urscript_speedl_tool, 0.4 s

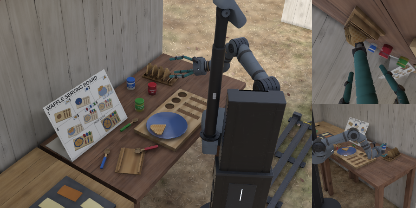R 103 1353 2112, -94 26 23, 16 92 -35, 106. Base. Camera 1468, 0 61 79, 100 0 0

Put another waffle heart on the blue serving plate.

speedl(in_tool([0.149, 0.008, 0.016, 0.31, 0.37, 0.02]), a=5)
rq_move(44)
set_base([0.000, 0.000, 0.000])
